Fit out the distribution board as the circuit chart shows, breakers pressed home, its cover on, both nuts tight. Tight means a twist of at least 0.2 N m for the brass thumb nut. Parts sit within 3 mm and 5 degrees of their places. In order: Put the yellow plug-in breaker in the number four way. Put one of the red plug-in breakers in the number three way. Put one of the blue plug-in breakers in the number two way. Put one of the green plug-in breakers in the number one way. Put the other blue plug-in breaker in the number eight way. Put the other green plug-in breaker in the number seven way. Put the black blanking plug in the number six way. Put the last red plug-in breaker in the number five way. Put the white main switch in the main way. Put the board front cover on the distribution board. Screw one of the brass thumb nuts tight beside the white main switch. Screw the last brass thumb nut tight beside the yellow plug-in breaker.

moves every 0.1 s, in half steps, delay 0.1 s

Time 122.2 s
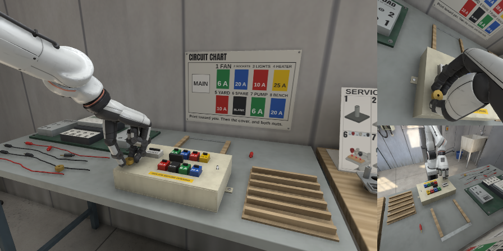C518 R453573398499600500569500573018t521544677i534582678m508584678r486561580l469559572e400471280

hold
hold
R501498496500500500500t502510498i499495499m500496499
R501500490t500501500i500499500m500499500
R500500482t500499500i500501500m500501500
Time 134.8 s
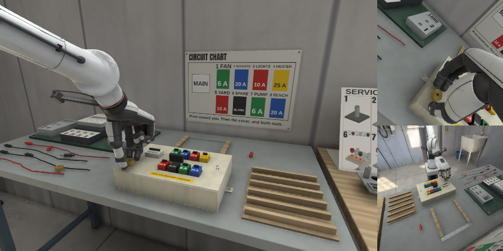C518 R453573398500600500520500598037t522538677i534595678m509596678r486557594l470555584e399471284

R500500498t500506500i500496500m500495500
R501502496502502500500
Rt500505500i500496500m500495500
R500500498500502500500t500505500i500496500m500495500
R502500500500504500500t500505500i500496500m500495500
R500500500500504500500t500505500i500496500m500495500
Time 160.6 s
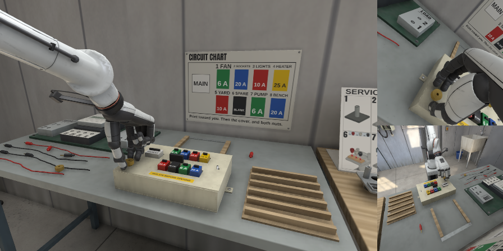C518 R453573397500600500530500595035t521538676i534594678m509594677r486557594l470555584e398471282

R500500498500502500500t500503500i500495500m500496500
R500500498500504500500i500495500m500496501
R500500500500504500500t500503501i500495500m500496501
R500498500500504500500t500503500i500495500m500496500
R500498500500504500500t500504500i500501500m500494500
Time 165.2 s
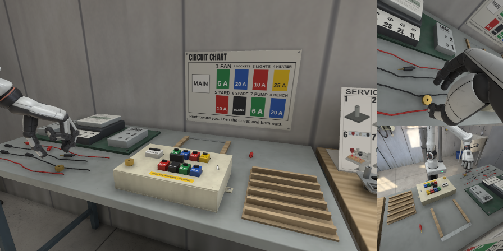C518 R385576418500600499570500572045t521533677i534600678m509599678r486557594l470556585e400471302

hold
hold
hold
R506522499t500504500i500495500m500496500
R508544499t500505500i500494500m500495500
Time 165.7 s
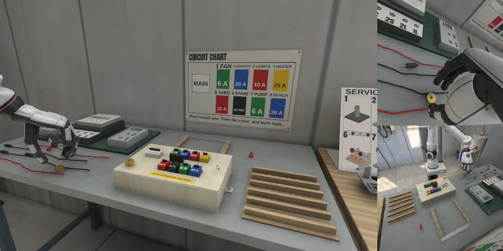C518 R385580418500600500569500572044t521534677i534599678m509599678r486557594l470556585e400471303

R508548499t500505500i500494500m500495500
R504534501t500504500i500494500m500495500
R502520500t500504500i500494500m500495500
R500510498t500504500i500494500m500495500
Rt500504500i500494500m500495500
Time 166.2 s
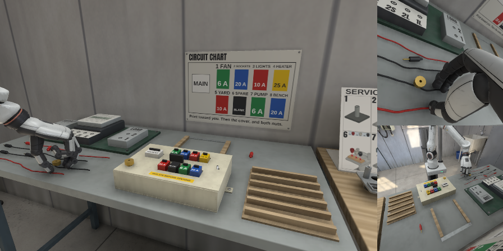C518 R386590418500600500569500572028t521540677i534589678m509590678r486557594l470556585e398472308

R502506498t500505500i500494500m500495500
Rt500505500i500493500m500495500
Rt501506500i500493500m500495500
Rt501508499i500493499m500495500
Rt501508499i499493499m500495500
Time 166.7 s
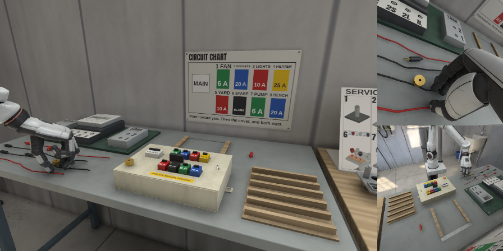C518 R386590418499600500569501572016t521543677i534579679m509582678r486557594l470556585e398472308

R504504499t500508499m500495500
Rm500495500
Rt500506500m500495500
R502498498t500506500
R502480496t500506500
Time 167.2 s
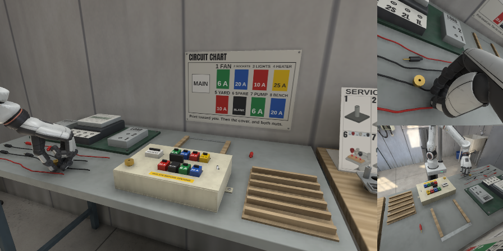C518 R386590418499600500569501572001t521551677i533573678m509574678r486557594l470556585e398472308

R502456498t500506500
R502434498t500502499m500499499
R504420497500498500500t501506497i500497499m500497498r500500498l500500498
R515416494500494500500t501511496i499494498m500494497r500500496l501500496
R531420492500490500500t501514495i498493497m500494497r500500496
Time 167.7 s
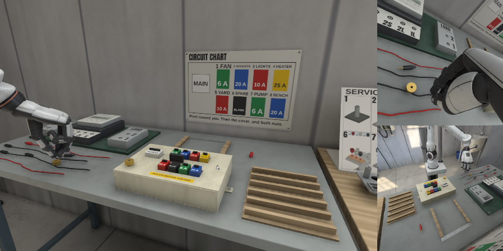C518 R387575418500600500568500573000t522558676i534572677m509572677r486557593l470556584e401471301

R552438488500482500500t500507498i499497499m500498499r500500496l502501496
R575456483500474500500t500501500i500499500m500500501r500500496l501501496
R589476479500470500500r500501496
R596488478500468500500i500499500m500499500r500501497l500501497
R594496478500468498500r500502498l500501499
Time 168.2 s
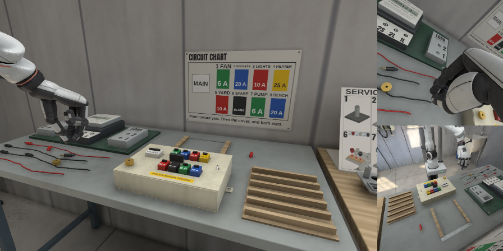C518 R405562414499600500550501586000t522558676i534572678m509572678r486557586l470557578e405471285

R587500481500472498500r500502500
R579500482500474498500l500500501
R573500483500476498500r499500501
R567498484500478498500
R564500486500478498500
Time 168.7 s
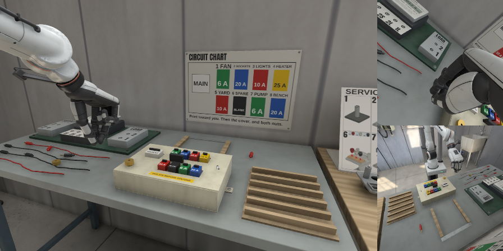C518 R427562410499600500527500596000t522558676i534572678m509572678r486559586l469558578e402472279

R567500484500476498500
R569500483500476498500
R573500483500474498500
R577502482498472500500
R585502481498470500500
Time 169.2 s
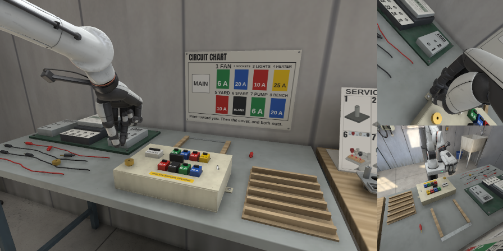C518 R445562406500600501503499600000t522558676i534572678m509572678r486558586l469558578e400471284

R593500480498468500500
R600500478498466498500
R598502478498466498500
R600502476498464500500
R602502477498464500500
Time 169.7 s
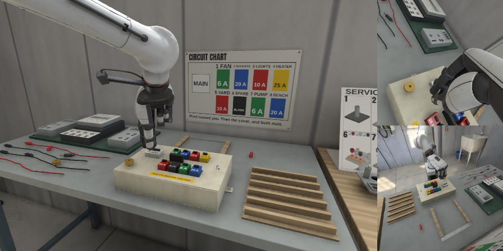C518 R471562401500600501472499596000t522558676i534572678m509572678r486558586l469558578e412471299

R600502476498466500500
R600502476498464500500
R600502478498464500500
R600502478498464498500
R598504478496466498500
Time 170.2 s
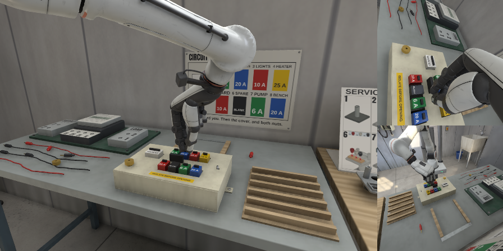C518 R499562395499600502441498581000t522558676i534572678m509572678r486558586l469558578e436479313

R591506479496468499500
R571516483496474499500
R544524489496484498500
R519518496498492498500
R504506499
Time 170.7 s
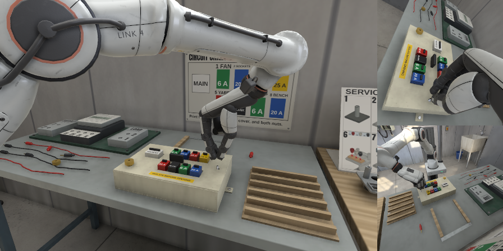C518 R519566391499600501424499565000t522558676i534572678m509572678r486558586l469558578e457495322

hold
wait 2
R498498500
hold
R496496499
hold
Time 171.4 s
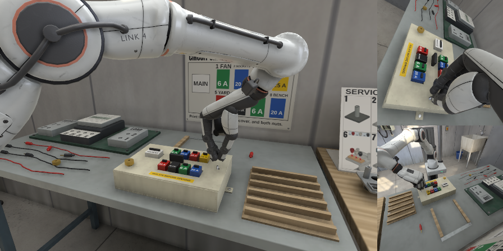C518 R519566391499600500424499565000t522558676i534572678m509572678r486558586l469558578e458496322

hold
hold
R479484505m500500499
R454472510t500496500i500506500m500506500r500500502l501499502
R425476519t500484501i501517501m500518501r500500503l500499502
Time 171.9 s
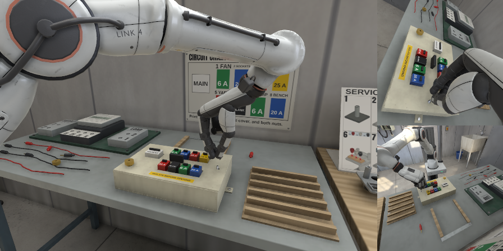C518 R517565391499600500424499565000t522558676i534572678m509572677r486558586l469558578e457494322

R406492524t500477501i501523501m500524501r500501505l500500504
R398498527500502500500t500481500i500521500m500520500r500501504l500500504
R396496527r500500503
R398496525r500499502
R398498525l501499501
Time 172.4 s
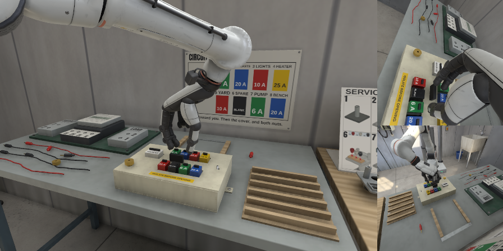C518 R490562399500600500425500566044t521534676i534599678m509599678r486559592l469557583e440482318

R396498525r500499502
R398496525502502500500l501499501
R396496527
R396498527
R398498525
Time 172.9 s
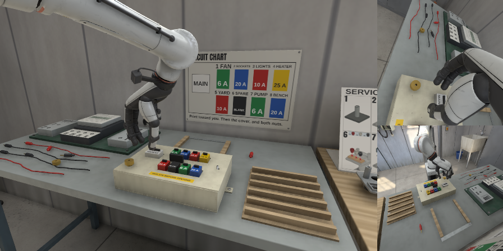C518 R461562406501600499425501566045t521533676i534600678m509599678r486557594l470555584e424475313

R400496526502502502500
R398496527
R396498527
R396498527
R398496525
